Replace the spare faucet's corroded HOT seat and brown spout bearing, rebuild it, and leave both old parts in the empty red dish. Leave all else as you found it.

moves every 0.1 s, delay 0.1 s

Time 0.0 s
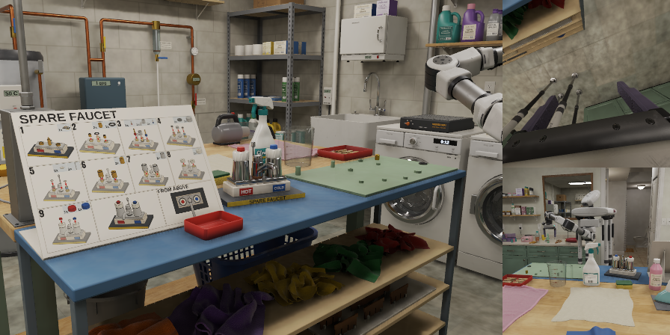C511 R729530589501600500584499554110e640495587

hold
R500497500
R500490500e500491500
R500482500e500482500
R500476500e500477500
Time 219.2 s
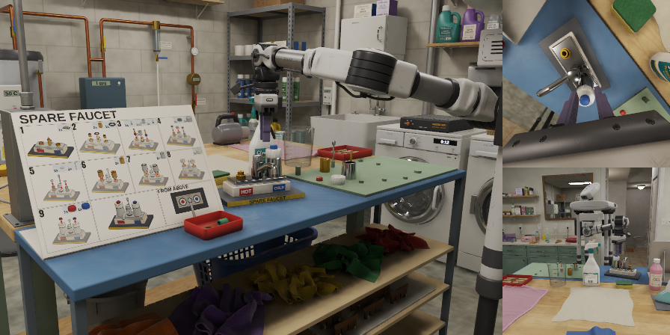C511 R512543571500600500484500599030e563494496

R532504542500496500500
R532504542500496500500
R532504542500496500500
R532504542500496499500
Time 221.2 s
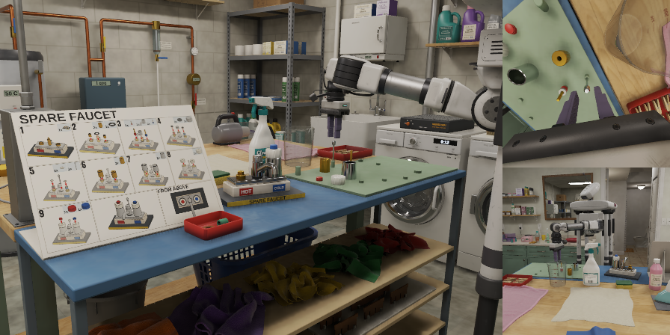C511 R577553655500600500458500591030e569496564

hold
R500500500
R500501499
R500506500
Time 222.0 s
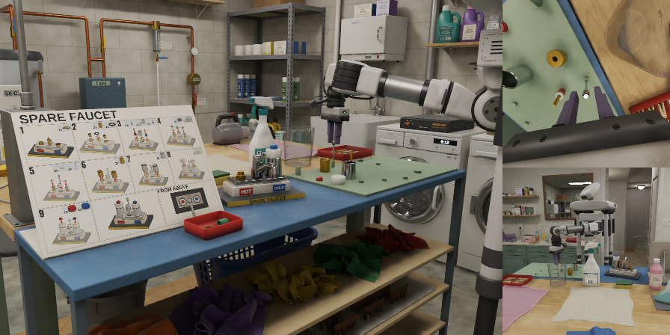C511 R577559655500600500458500591030e569498564

hold
hold
hold
R500500500500500500470
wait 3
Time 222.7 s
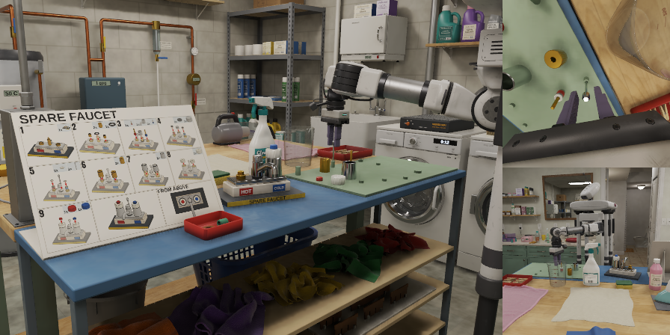C511 R577560655500600500458500591024e568499564

hold
hold
R500496500
R500489500
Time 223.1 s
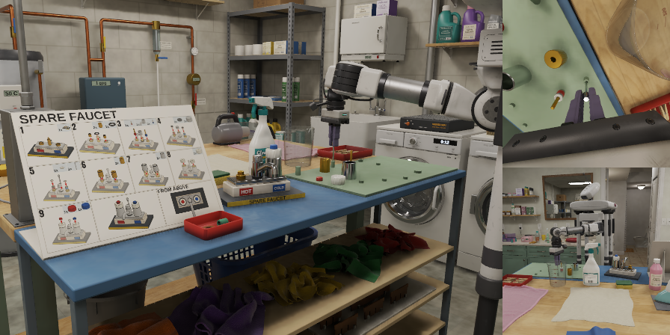C511 R577560655500600500458500591012e568499564

R500477500
R500464499
R494462492
R483472480
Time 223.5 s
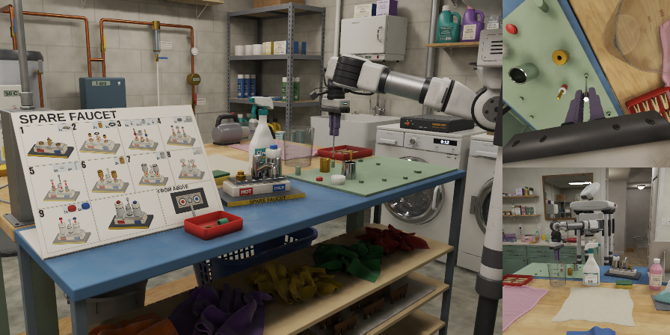C511 R576548655500600500459500591012e569495564

R474483469
R468491463
R466495460
R466496459
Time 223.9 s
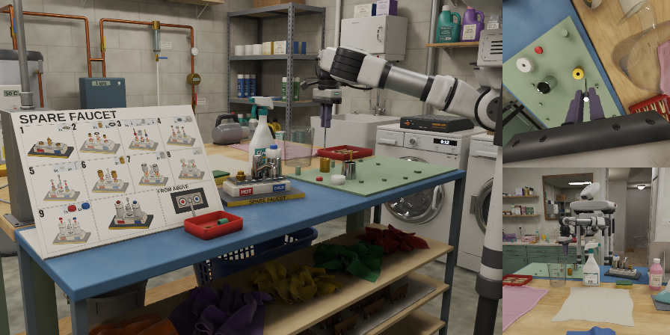C511 R565542641500600501458499591012e565490552

R465497458
R465496458
R466496459
R465496460
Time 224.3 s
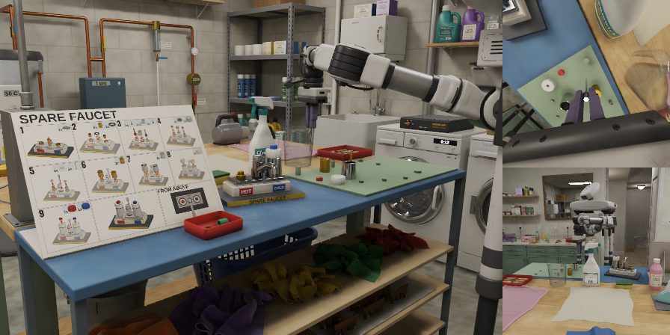C511 R549540623500600501459500591012e561490534

R465496459
R465496459
R466496459
R466496459
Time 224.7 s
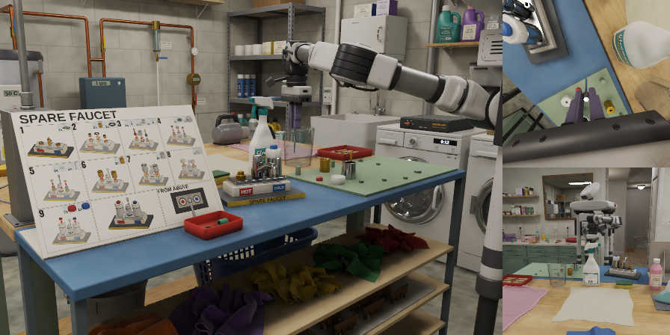C511 R534538605500600501459500591012e560490520

R465496459
R465496459
R465496459
R465496460
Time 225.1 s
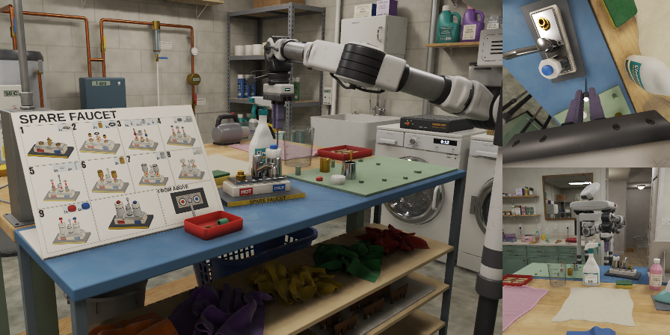C511 R519537587500600501459500591012e561491508

R467497461
R470499464
R477502473
R487506485
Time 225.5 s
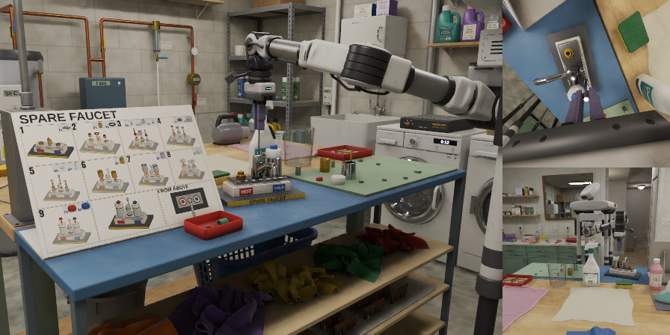C511 R505536570500600500458500591012e563491502

R494507493
hold
hold
hold
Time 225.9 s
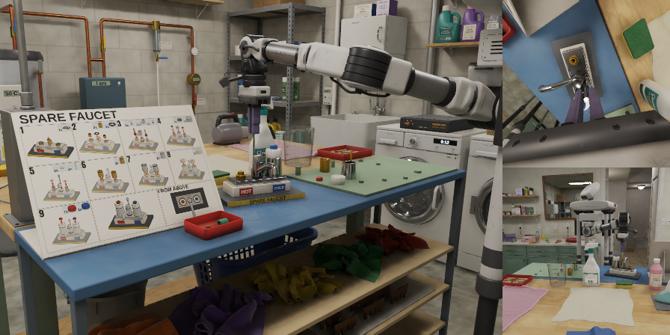C511 R503538567500600500458500591012e563493500

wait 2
R500500501
R500501502
R500503501
R500505500
R500506500
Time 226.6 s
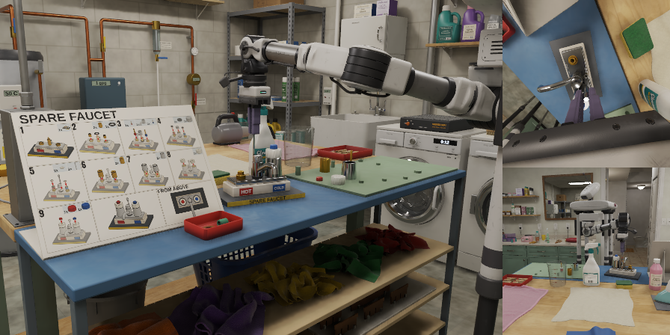C511 R503538568500600500458500591012e562493501

R500505500
R500505500
R500505500
R500506500
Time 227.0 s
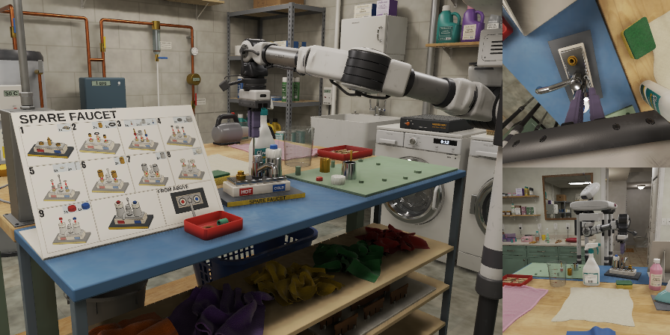C511 R503541568500600500458500591012e562494500

R500506500
R500505500
R500505500
R500505500
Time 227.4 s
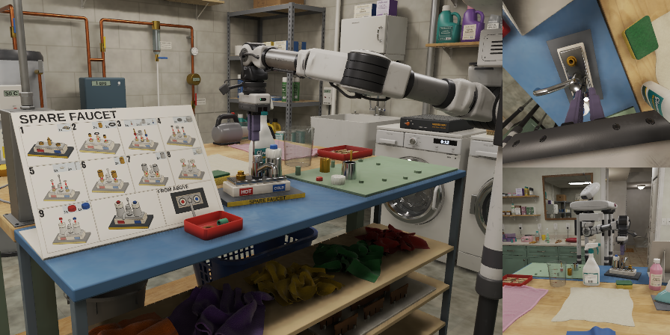C511 R503543568500600500458500591012e562495500

R500506500
R500505500
R500505500
R500505500
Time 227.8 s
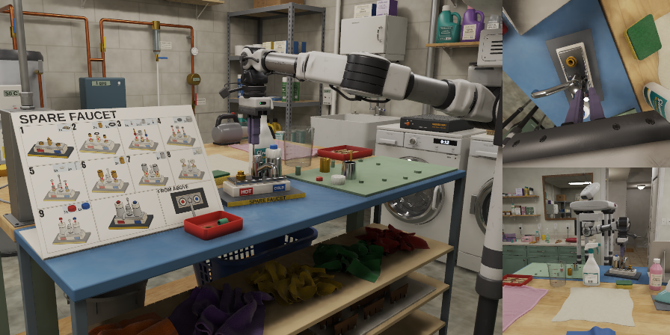C511 R502545568500600500458500591012e562496500

R500505500
R500505500
R500505500
hold
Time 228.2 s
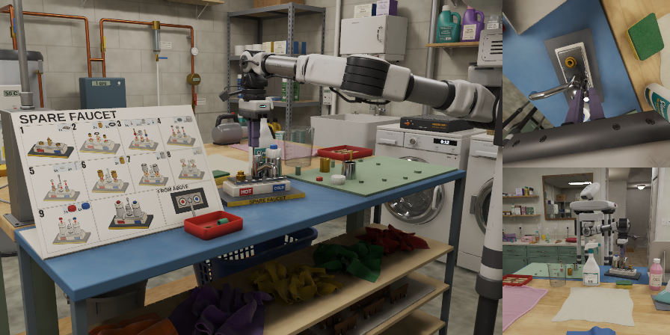C511 R502548568500600500458500591012e562497499

hold
hold
hold
R500501500500500500519
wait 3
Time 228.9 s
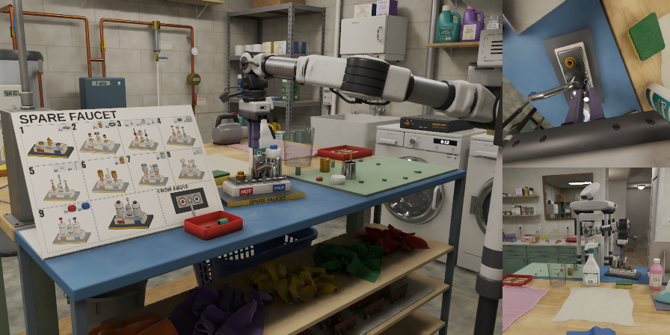C511 R502548568500600500458500591017e562498499

hold
hold
R500496501
R500490501
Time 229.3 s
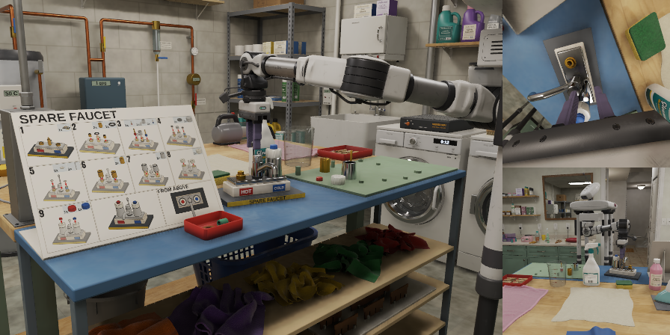C511 R502548568500600500458500591031e562498499

R501479501
R503467501
R511469508
R523486519
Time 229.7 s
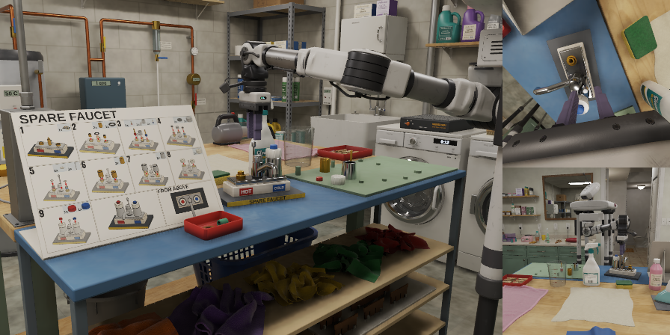C511 R503540568500600500458500591031e562493500

R533501528
R538508531
R540510532
R540511533
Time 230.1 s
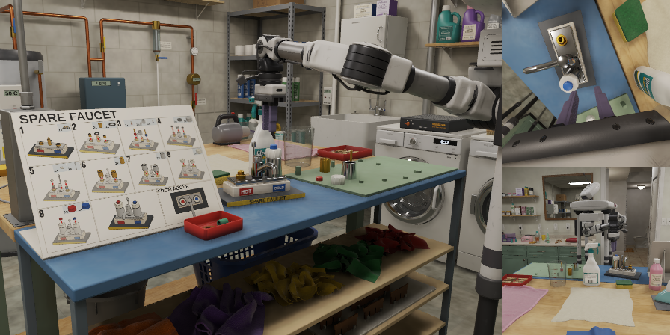C511 R516537579500600500458500591031e563491502

R540511534
R540511533
R540510533
R540510533
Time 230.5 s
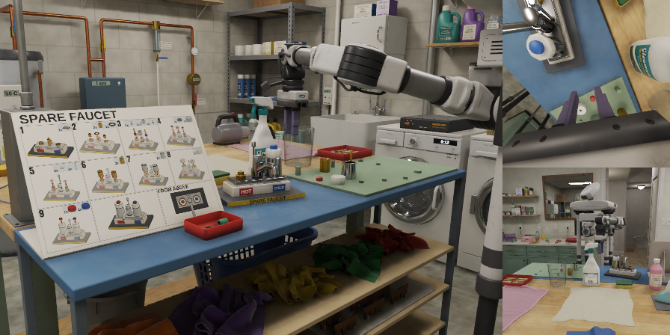C511 R534542594500600500458500591031e561492507

R540511533500500500500
R540511533
R540510533
R540510533
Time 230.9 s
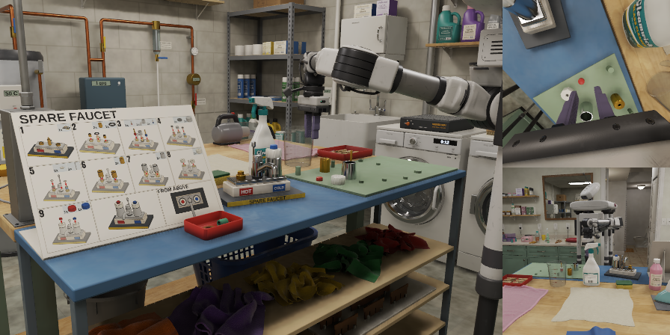C511 R551547608500600500458500591031e560492518

R540511533
R540511533
R540510533
R540510534
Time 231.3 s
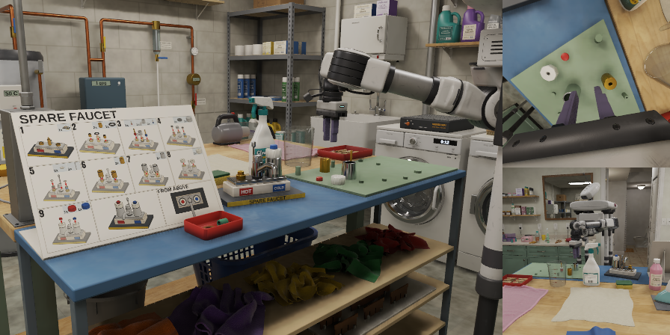C511 R569551623500600500458500591031e560493532

R538511532
R535512529
R526512522
R515511513
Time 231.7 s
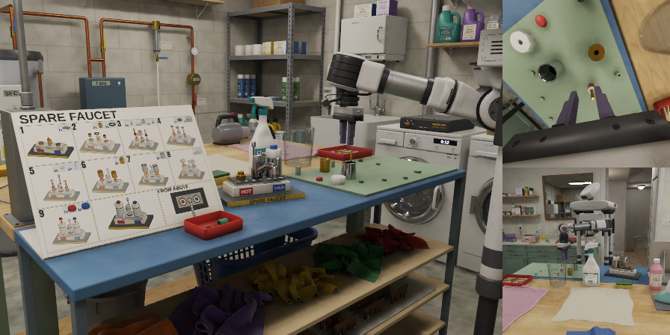C511 R586556637500600500458500591031e563494549

R506508505
hold
hold
R500500500
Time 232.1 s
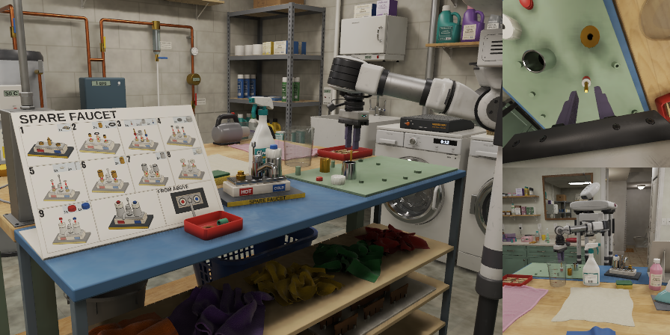C511 R590560640500600500458500591031e564496553

hold
R500503500
R500507500
R500514500
R500522500
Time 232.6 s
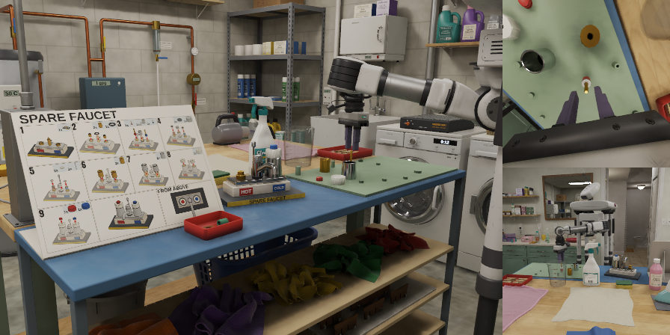C511 R590561640500600500458500591031e564497553

R500527501
R500528500
R500524500
R501518500
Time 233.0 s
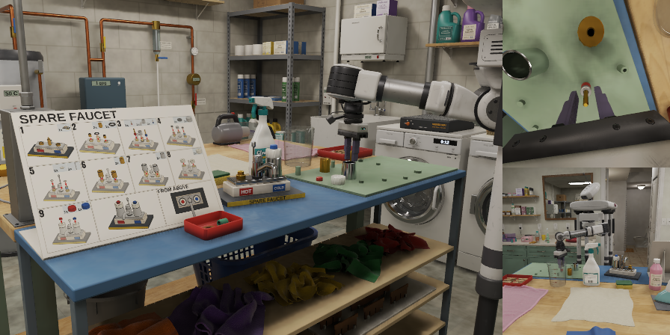C511 R590572640500600500458500591031e563502554

R500510500
R500504500
hold
hold
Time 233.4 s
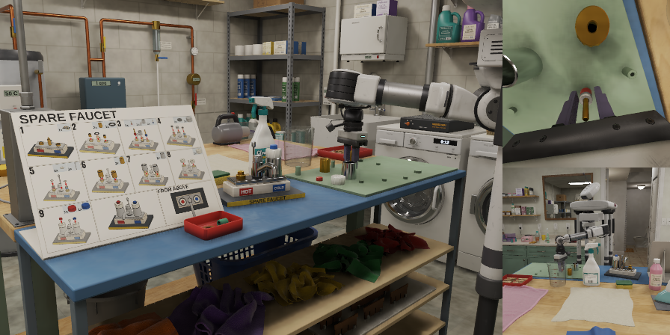C511 R590577640500600500458500591031e563505554

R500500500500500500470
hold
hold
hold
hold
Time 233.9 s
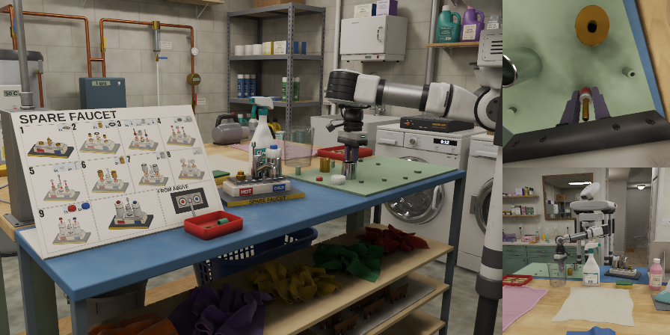C511 R590577640500600500458500591020e563505554

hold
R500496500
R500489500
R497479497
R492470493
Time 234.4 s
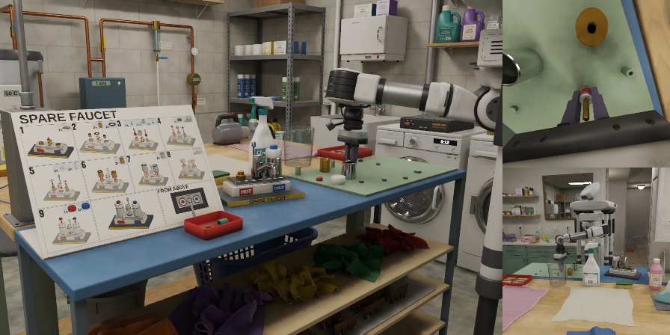C511 R590575640500600500458500591020e563504554

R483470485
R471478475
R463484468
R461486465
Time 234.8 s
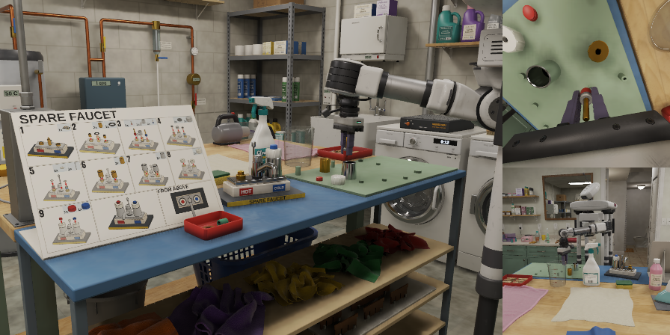C511 R582564634500600500458500591020e561498545

R461486465
R461487466
R461487466
R460486466
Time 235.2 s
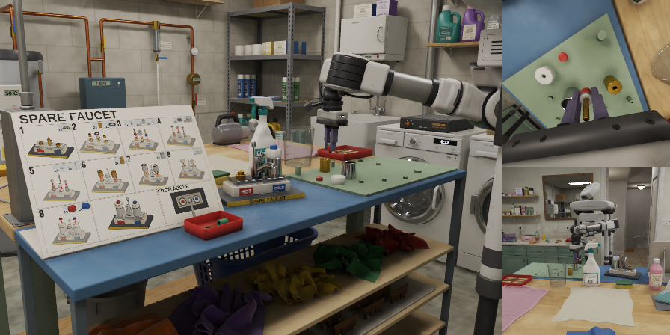C511 R565557619500600500458500591020e559495527

R460486466
R461486466
R461486466
R461486466
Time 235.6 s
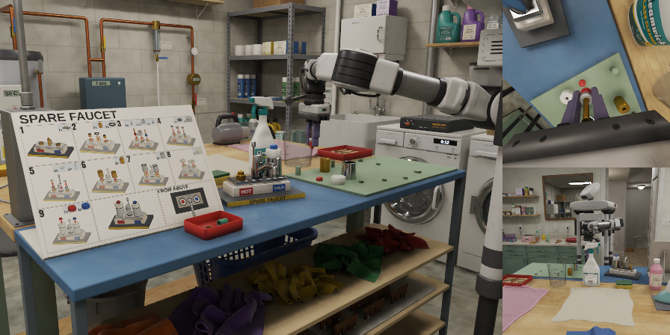C511 R548551604500600500458500591020e560493513

R461487466
R461487466
R460486465
R460486466
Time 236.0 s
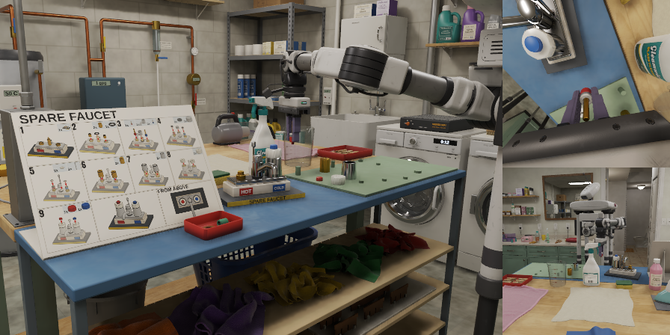C511 R531545589500600500458500591020e562492503

R461486466
R461486466
R461487466
R461490467
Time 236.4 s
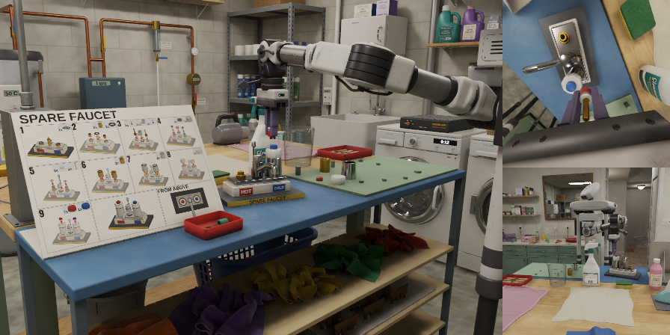C511 R513539573500600500458500591020e564491498

R466502471
R474521478
R480537483
R485544487
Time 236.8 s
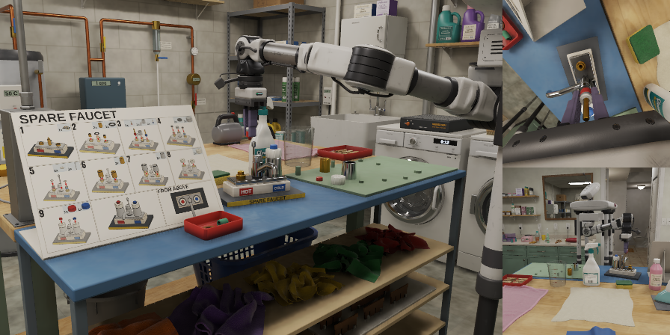C511 R499541561500600500458500591020e563494497

R490539492
R495527496500500500500
R498514498
R500506500
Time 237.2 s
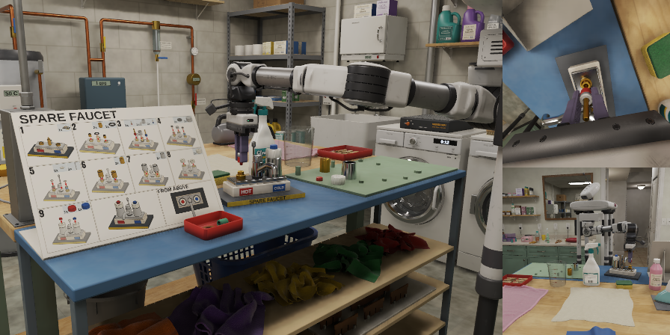C511 R494557557500600500458500591020e562502496

R500501500
hold
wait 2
R500501501
R500502501
